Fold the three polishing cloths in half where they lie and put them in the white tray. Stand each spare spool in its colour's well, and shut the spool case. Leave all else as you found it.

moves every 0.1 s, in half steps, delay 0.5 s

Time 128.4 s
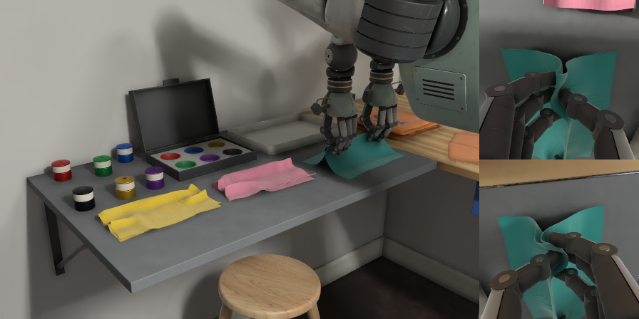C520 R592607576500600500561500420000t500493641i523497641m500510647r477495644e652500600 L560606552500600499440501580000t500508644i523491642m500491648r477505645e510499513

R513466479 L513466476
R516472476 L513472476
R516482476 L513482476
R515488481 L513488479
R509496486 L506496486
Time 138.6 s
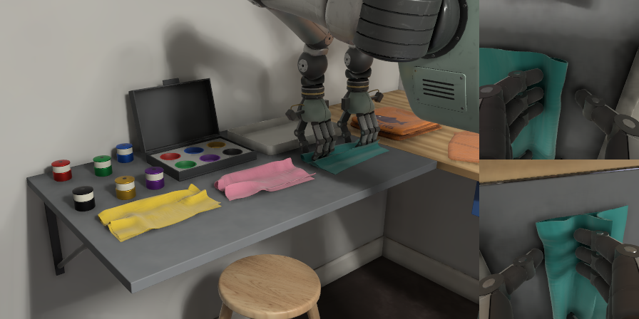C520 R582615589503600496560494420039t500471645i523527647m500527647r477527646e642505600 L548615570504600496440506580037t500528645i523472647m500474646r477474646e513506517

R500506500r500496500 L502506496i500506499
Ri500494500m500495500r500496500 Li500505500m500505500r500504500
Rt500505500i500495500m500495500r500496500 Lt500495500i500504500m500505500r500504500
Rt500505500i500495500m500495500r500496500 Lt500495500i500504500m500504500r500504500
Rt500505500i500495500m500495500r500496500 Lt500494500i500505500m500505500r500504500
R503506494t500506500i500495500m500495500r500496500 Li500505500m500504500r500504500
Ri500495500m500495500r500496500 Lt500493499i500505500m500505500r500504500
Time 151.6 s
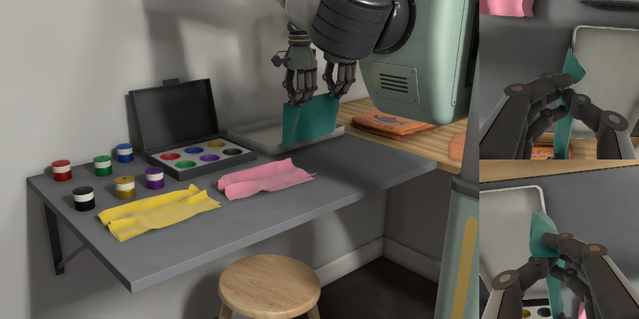C520 R568583601500600500560500420000t500489645i523490642m500505648r477493643e639486608 L537583579500600500440501580000t500512645i523506641m500494648r477505643e498484520

R474536539e448522500 L472538537
R475538538e446524499 L474538536
R474540536e446530499 L474540533
R475544535e445534497 L474542533
R478542535 L477542531
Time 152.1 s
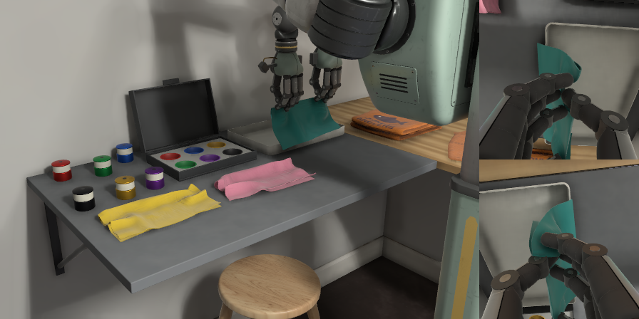C520 R560589612500600500560499420000t500489645i523490642m500505648r477493643e631490609 L529589590500600500440500580000t500512645i523506641m500494648r477505643e501489525

R479540531 L478540526
R482538528 L480540525
R484534524 L484538521
R487532521 L485532517500498500500
R491526517 L487526510
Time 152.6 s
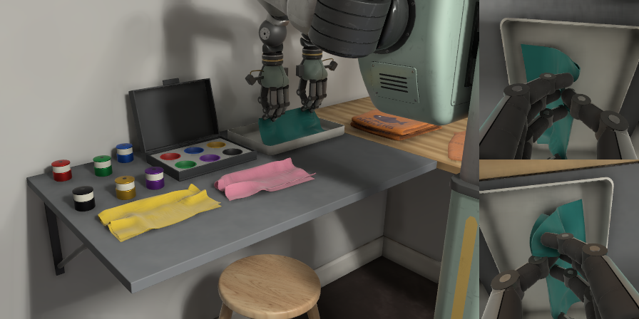C520 R553598621500600500560499420000t500489645i523490642m500505648r477493643e621496609 L522598599500600500440500580000t500512645i523506641m500494648r477505643e506498531

R493520513 L490522507
R497514508 L494516503
R500510506 L497510500
R500506503 L499506496
R503502500
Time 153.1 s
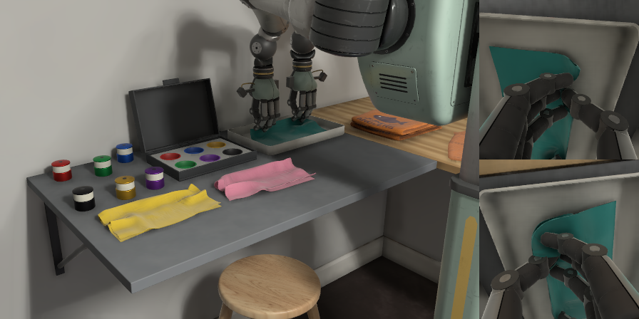C520 R546609630500600500560500420000t500489645i523490642m500505648r477493643e612503608 L515609608500600500440500580000t500512645i523506641m500494648r477505643e513508536

hold
hold
R504502499506500503500t500522488i500499499m500482492r500496498 L502504490504500504500t500478488r500505498
R504500499510500507500t500514492i500507501m500490494r500503500 L502502493508500509500t500485492i500494502m500510495r500498500e492516500
R504500499512500510500t500499498i500518504m500504498r500514502 L500500497512500510500t500499498i500483505m500496498r500485503
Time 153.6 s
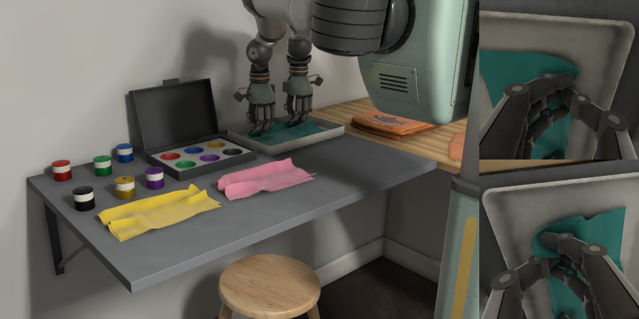C520 R544613633500600500560500420000t500489645i523490642m500505648r477493643e609506607 L513612611500600500440500580000t500512645i523506641m500494648r477505643e516512537

R503498500514500512500t500489500i500523504m500515498r500520502 L499500499514498509500t500510500i500481504m500488498r500476503
R501498501515500510500t500486501i500525504m500515499r500524503 L500498500515500510500t500513501i500483503m500485499r500478502
R500498503515500510500 L501496501514500512500i500486502
R498496504512500510500t500494501m500505500 L500494503512500510500t500506501
R498494504511500509500r500503500 L498494504513500507500m500498500
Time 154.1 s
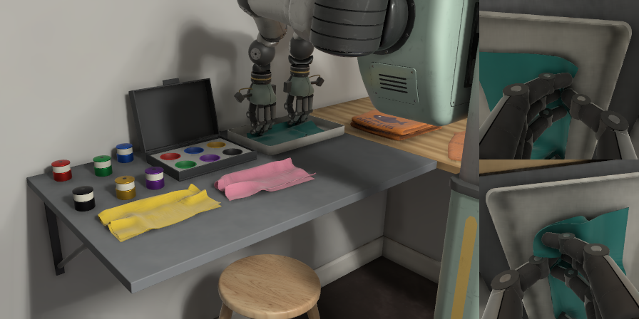C520 R544613633496600505560506420000t500490644i523493642m500507648r477496643e612505608 L513613611496600505440494580000t500511644i523503642m500494648r477503644e513511536

R496492504510500507500 L496492504510500507500
R494492506508500506500 L496490504508500506500i500499500
R498490507 L497488506
R500486506 L498486504
R500478503496500498500 L499480501497500500500
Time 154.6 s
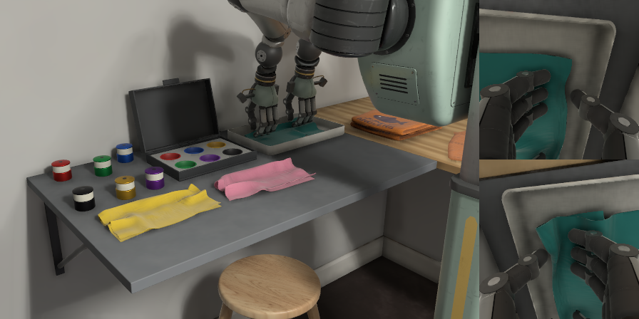C520 R543612635487598518559522422026t500478645i523520647m500521646r477521647e619504610 L512611613487598517442478578026t500522645i523480647m500479646r477479646e507508533

R501474499493500496500 L503476497493500496500
R506468492490500493500 L506470492489500491500
R512466486486500491500 L510466485488500490500
R518468478485500490500 L518466475485500490500
R525470471486500488500 L525470468485500490500
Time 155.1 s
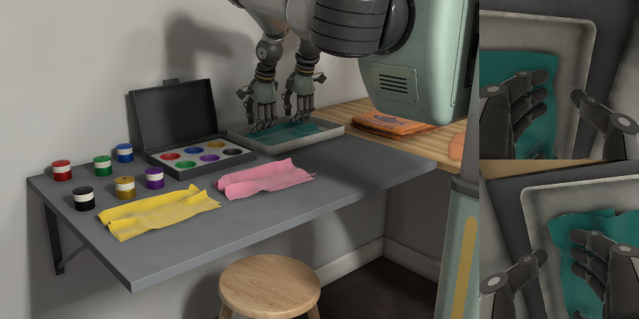C520 R542608637484596522558527423027t500477645i523521647m500521646r477521646e621503610 L510608615484596522442473577027t500523645i523479647m500479646r477479646e505506532

R528474463488500490500e482486492 L528476463486500491500
R529482461489500491500e486488494 L528482460487500493500
R520490475492500494500 L521490472
R510498490
L502502496499498499500
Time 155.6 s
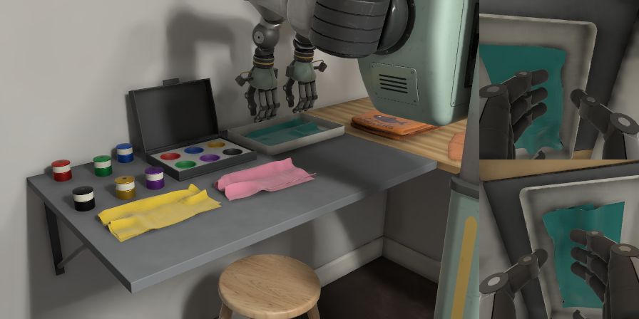C520 R544600634491599512559515421027t500477645i523521647m500521646r477521646e619498609 L512600612491599512441485579027t500523645i523479647m500479646r477479646e507502532

hold
L502502496500500500500
hold
hold
R504502499
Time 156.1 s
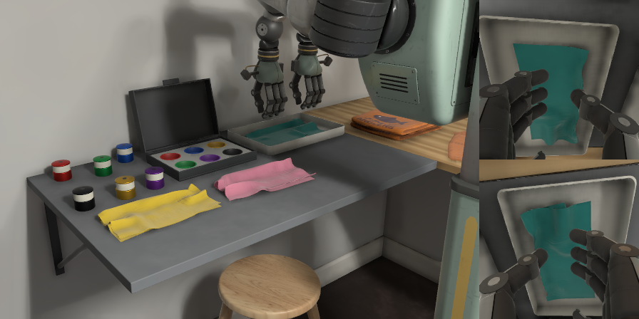C520 R549596627497600504560505420027t500477645i523521647m500521646r477521646e620494608 L518595605496600505440494580027t500523645i523479647m500479646r477479646e506499531

R506504497
hold
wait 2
R497510506506500503500t500496500i500504500m500503500r500504500 L498510504504500504500t500504500i500496500m500496501r500497501
R491518511510500507500t500495500i500506500m500505500r500506500 L494520511510500507500t500505500i500495500m500495501r500495501
R491524511514500512500t500495500 L491526511512500510500i500495500r500495500
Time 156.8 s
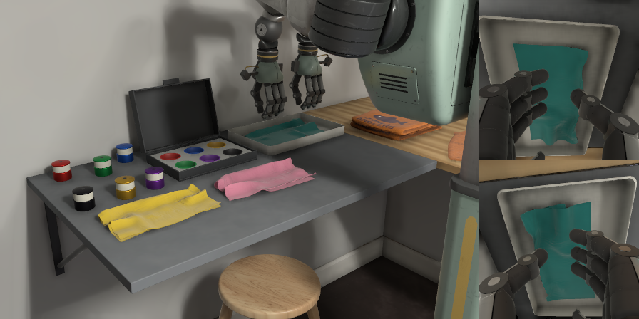C520 R549596627497600504560505420027t500477645i523521647m500521646r477521646e621494608 L517596605497600504440495580027t500523645i523479647m500479646r477479646e506499531

R493524513518500513500 L490526510518500513500
R493526513521500516500 L493526510521500516500
R491526514522500518500 L493526510521498516500
R493526513521500516500 L494526511521498516500
R494526511519500515500 L494526511521500513500
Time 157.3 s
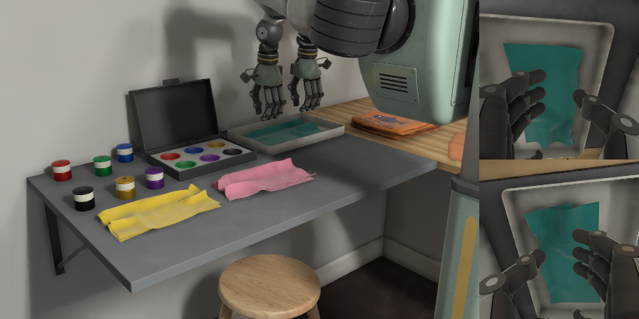C520 R547599629494599509560511421033t500474645i523525647m500525646r477525646e621496609 L516598607493599509440489580033t500526645i523475647m500475647r477475647e506500531

R494526508518500513500 L496526507518500513500
R497526506514500512500 L497526503514500512500
R501522501511500509500 L503522500511500509500
R504520499508500506500 L501518499508500506500
R503516497504500504500e496532504 L503514497
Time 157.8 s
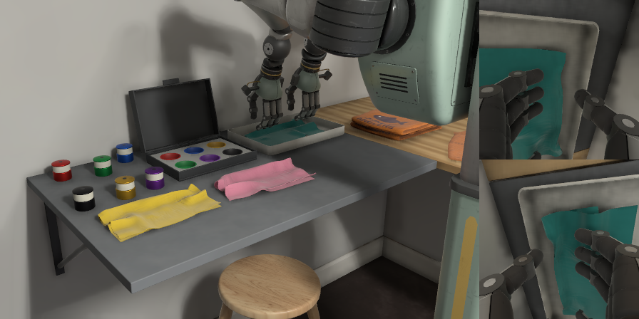C520 R544605633480594527557534425037t500472645i523527647m500526646r477527646e626500611 L513605611479594527443466575036t500528645i523473647m500474647r477473647e503502530

R501512499e496534504 L503512497501500501500
R503508500e490520501 L501508499
Re489512500
L501504499i500499500
Lm500499499
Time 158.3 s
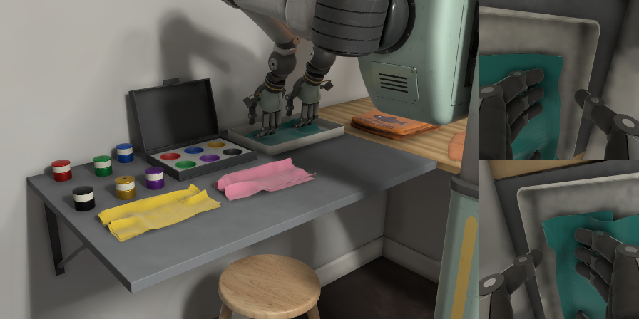C520 R543611635472589537553546429037t500472645i523527647m500526646r477527646e628505612 L512611613472589537447454571036t500528645i523473647m500474647r477473647e502506530

L501504499499500499500
R504504499494500494500 L501506499490500493500m500498500
R503506497486500488500 L500506500482500487500i500498501
R503506497481500485500r500500501 L503506497479500484500m500499501
R506506494479500487500i500503501 L506508492478500482500i500497501r500499501
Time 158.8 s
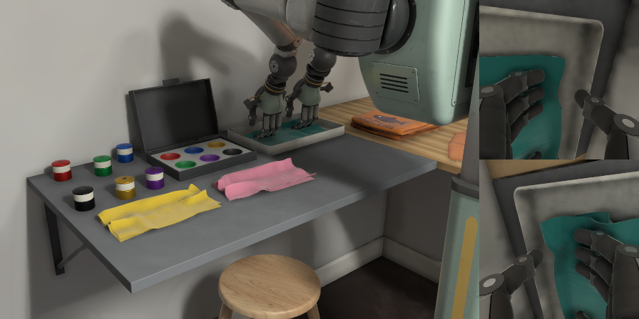C520 R543612634472588537553547429037t500472645i523526646m500526646r477527646e629508612 L512612613472588537447453571036t500528645i523474646m500475647r477474646e502507530

R506508492479500487500 L509508489478500482500i500496501
R507508493479500484500i500504501m500502501r500502501 L513510485478502482500m500498501
R509510492478500482500 L513510482478502482500i500495502m500497501r500498501
R507510490478500482500i500505501r500504501 L515510481479500484500i500494502r500497501
R507510490479500484500i500506501 L515512478480500488500m500496501
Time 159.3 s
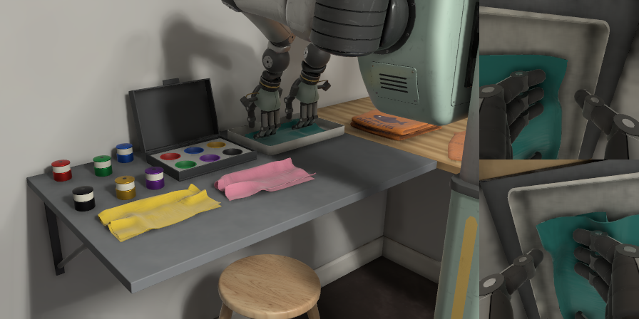C520 R543613634479594528556534425036t500472645i523525646m500525646r477525646e626508612 L512612613480595526443468575035t500528645i523476646m500475646r477474646e503508531

R509510492481500485500m500503501 L515512478483500488500i500493501m500496500r500497500
R509510492483500488500i500506501r500505500 L513512479485500490500
R509510492488500490500 L512512480488500490500i500492502r500496501
R509508492490500493500r500505500 L512510483490500493500i500492502m500496501r500496501
R507508493493500496500 L509510483492500494500i500492502r500496501
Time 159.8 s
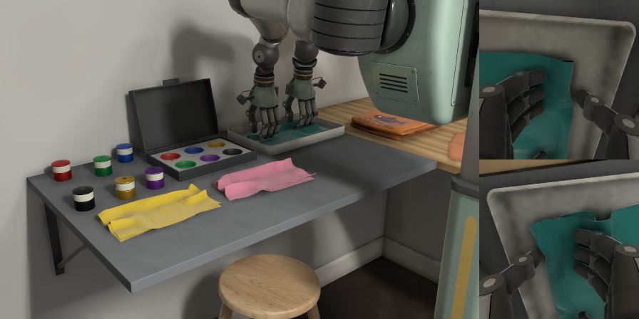C520 R544614633494599509560511421036t500472645i523525646m500525646r477524647e617508610 L514613610495600507440491580035t500528645i523476646m500475647r477475647e508511534

R507508493t500501500r500500501 L509512486m500501500r500499500
Rm500498500r500499500 Lr500501500
Rt500505499i500497499m500496499r500497499 Li500499500
Rt500510498i500494499m500494499r500496499 Lt500497500i500500499m500502500r500502500
Rt500512497i500493499m500494498r500495499 Li500501500m500501500
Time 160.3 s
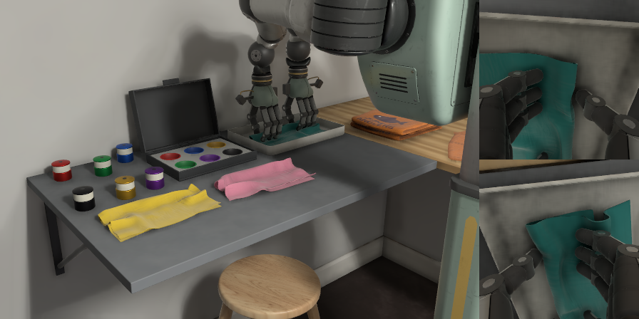C520 R545615632503600497560496420038t500471645i523528647m500527647r477528647e608510608 L516614607502600497440504580040t500529645i523473647m500472647r477473647e514514537

Li500502500
Ri500496499m500497499 Lt500496500i500503500
Rt500502500i500498500m500498500
Rt500499501 Li500504499r500500499
Rt500498502m500500501
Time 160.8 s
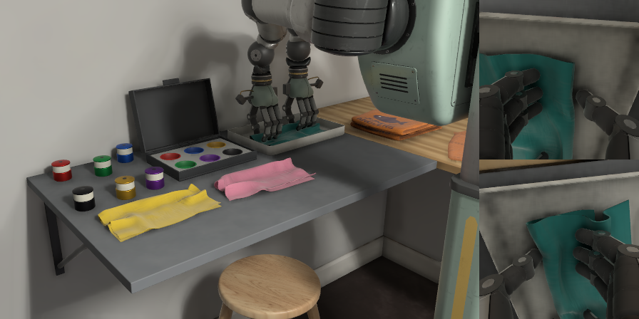C520 R545615632503600496560495420036t500471645i523527646m500524647r477527646e608510607 L516614607502600496440505580039t500530645i523469647m500473647r477473647e516515537

Rt500497502r500500501 Lt500495500i500503499
hold
Rt500499500i500498500m500499500r500499500 Lt500496500m500502500r500501500
R503506500t500507498i500494499m500495499r500495499 L507512487t500494500i500504501m500505500r500504501
Rt500515495i500490498m500490498r500490498 L507510487m500505500
R503504500t500520492i500488497m500488497r500488497 L507508487i500505500m500505500r500505500
R501502501t500517493i500488497m500489497r500489497 L506508489t500494500i500506500m500505500r500506500
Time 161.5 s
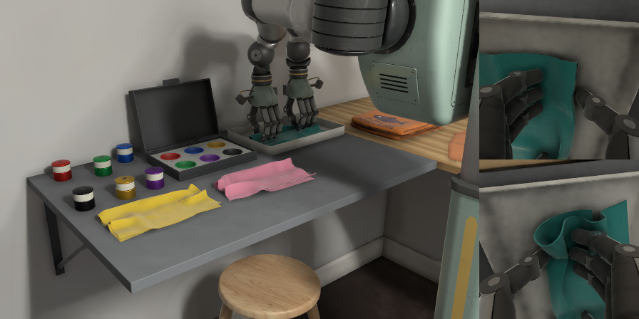C520 R546615631503600495560494420023t500480643i523523646m500520646r477523646e608511607 L516614607502600496440505580038t500529645i523474646m500473647r477473646e516515537

Rt500512495i500490498m500491497r500491498 Li500506500m500505500r500506500
Rt500509497i500493499m500490498r500493499 L506508486t500493500i500506500m500505500r500506500
Ri500495499m500489497r500494499 Li500506500m500505500r500506500
Rt500510496i500496499m500488496r500494498 Lt500493499i500506500m500505500r500506500
R504502499m500487495r500495498 Lt500492499i500506500m500505500r500506500
Rt500511495i500497500m500486496r500496499 L506508486t500492499i500506500m500505500r500506500
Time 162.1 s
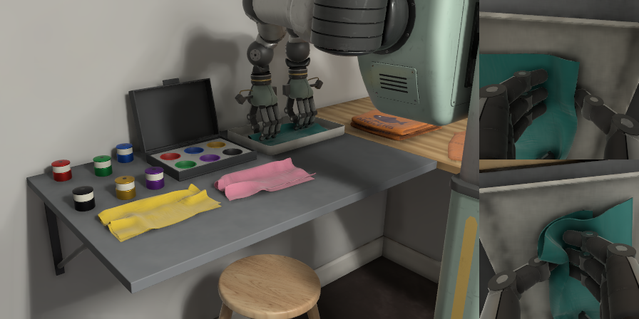C520 R545615631504600495560494420000t500495638i523512644m500512645r477512644e607511607 L515614608503600496440505580029t500527646i523479647m500480647r477479647e517515538

R504504499r500496499 Li500507499m500505500r500506499
Ri500498500m500485495 L505508487t500493499i500507499m500505499r500506499
R504504499t500511494i500497499m500484494r500497499 Lt500493500i500507500m500506500r500506500
Rm500483494 Li500506500m500506500r500505500
Rt500511494 Lt500493499i500506499m500507499r500505500
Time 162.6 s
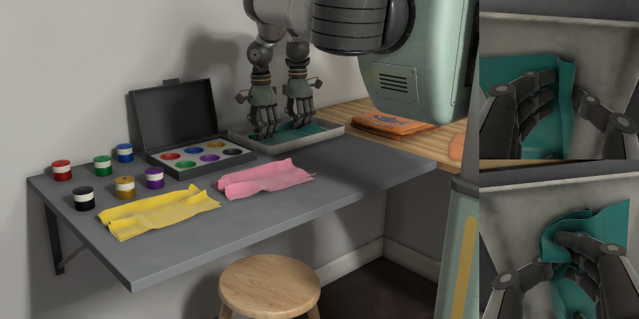C520 R545615632503600495560494420000t500497639i523504642m500513646r477506643e607510607 L515614608503600496440505580018t500523646i523487647m500487647r477488647e517515538

Rr500498500 Lt500492498i500505499m500509498
Rt500512494 Lt500491496i500504498m500507497r500503498
Lt500482492i500508496m500512495r500507496
Rm500482494r500497499 Lt500474487i500513493m500516492r500511494
Ri500498500 Lt500474487i500512494m500516492r500510495
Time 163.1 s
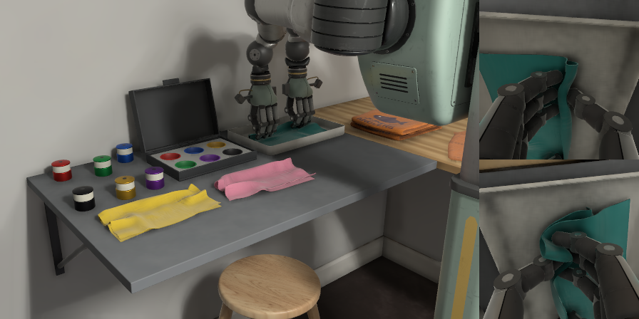C520 R545615632503600495560494420000t500498640i523501642m500514647r477503642e607511607 L515614608503600495440506580009t500518646i523495647m500491648r477496647e517516538

Rt500512493
Rt500513493 Lt500479489
Rm500481493r500496499 Lt500480489
Li500503499
Ri500498499
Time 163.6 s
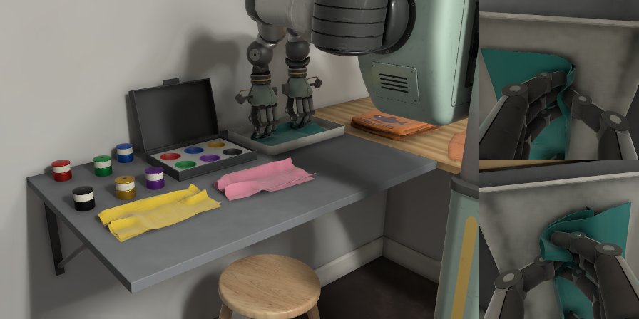C520 R545615632503600495560494420000t500498640i523501642m500514647r477503643e607510607 L515614608503600495440506580000t500512644i523501645m500493648r477501645e518516538

Rt500514492r500496498
R506504497 L503506489
R506496497 L505500487500498500500
R509486495503500500500m500480492 L506490486i500503498
R512470489r500496498 L508476482501498501500
R515458483501500501500 L510460479
R520450478501500501500i500499500 L513448476501500501500
R525444474501502501500 L518442475501500501500
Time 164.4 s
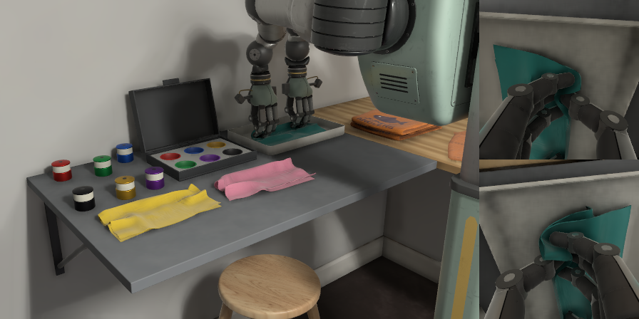C520 R545614632503600495560494420000t500498641i523499642m500514648r477502643e607510607 L515614608503600495440506580000t500510643i523507642m500492648r477502645e518516538

R526440470501502501500 L522440468501500501500
R528440465501500501500e520464498 L525440465501500501500e485458484
R531440463 L528438463501500501500
R535438458501500501500e523458492 L532436458501500501500e489452480
R537442454e526454489 L535442453501500501500e492450477
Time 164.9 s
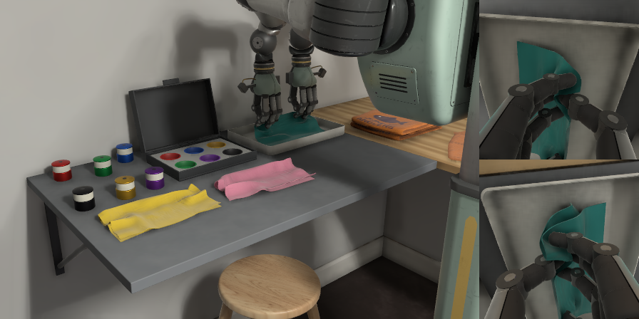C520 R547605629502600497560496420000t500499641i523498641m500514648r477501643e613504608 L517605606503600497440504580000t500509643i523509641m500492648r477503644e511508535

R539446451e524462491 L537446449e491458479
R539456449501500501500e526470492 L540456446500500500500e488472481
R541468447e523466489 L541468447501500501500e493472481
R542482449e519476491 L539482449e499472484
R541492450 L539492449e499484490
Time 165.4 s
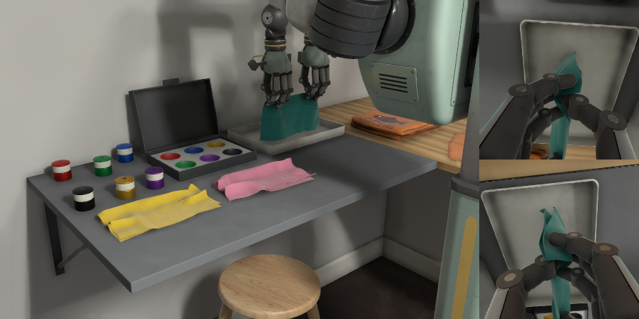C520 R554588620501600499560499420000t500499641i523498642m500514648r477501643e625492609 L524588597501600499440501580000t500509643i523509641m500492648r477503644e504493528

R537504454 L537502451e494500494
R531512460 L531512460e494508500
R525520468 L525520468
R520522475 L520522475
R513516485 L512516486
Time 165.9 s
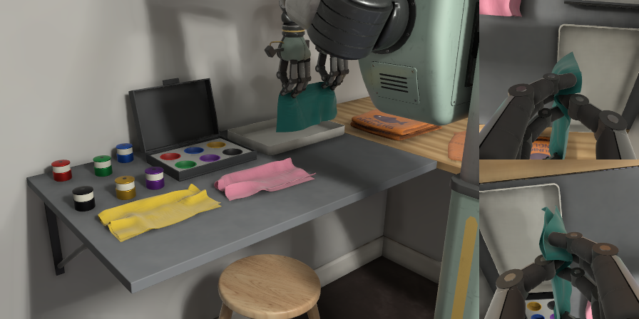C520 R565577605499600500560501420000t500499641i523498642m500514648r477501643e637482606 L535577582500600501440499580000t500509643i523509641m500492648r477503644e500481520

hold
hold
R503502500
hold
hold
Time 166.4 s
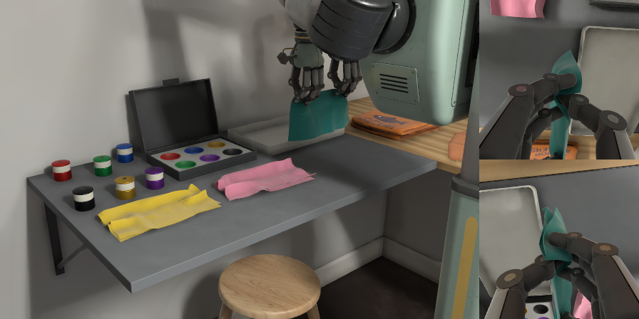C520 R572581596500600500560500420000t500499641i523498642m500514648r477501643e642483606 L541580573500600500440499580000t500509643i523509641m500492648r477503644e498481518

hold
hold
hold
R506514494 L504514493
R509528492 L507528490
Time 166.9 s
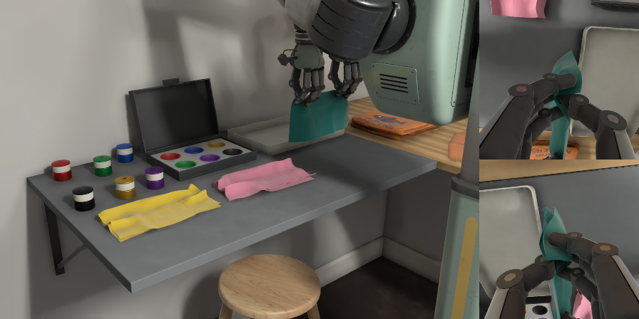C520 R572581596500600500560500420000t500499641i523498642m500514648r477501643e642483606 L541581573500600500440500580000t500509643i523509641m500492648r477503644e498482519

R507536493 L507536493
R503536500 L503536497
R497534506 L498532504
R494530511 L493530510
R490524518 L488524517
R484516524 L484516524
R479512531 L478512529
